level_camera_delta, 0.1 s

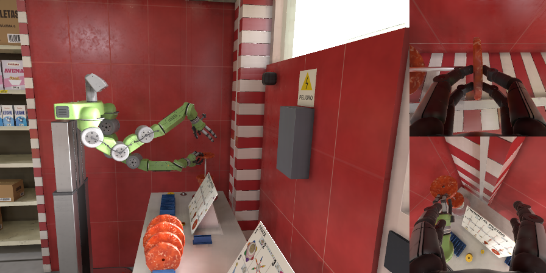R 11 310 1760, 45 76 46, 71 0 -70, 126, tips 18 -74 147, 18 74 147, -18 74 147, -18 -74 147. L -23 507 1979, 62 -6 78, -2 -100 -6, 8, tips 19 11 146, 18 -13 146, -18 -12 146, -18 12 146. Base. Camera 864, 0 17 98, 100 -1 0

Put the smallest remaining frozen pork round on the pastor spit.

R500500500t500500500i500500500m500500500r500500500 L500501501500500500492t500469480i500544468m500543468r500458470 B500500500
